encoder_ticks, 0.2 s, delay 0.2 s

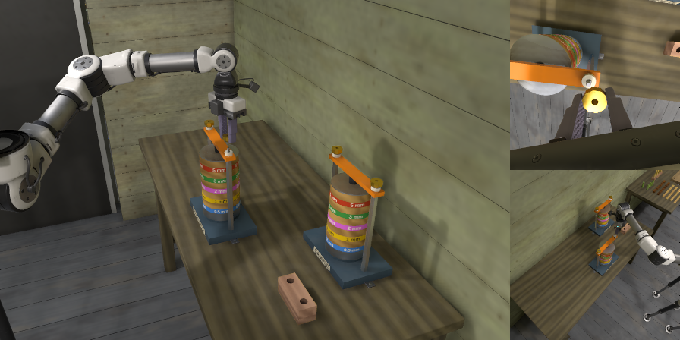R joints -45 114 89 79 66 95 -46, 805 28 1117, 0 0 -100, 18 -98 0, 29. Torso joints 664. Base. Camera 255 -1035 1673, 45 75 -49, 86 -52 0
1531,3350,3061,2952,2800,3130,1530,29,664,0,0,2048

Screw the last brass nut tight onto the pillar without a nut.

1526,3316,3043,2952,2838,3141,1431,0,665,0,0,2048
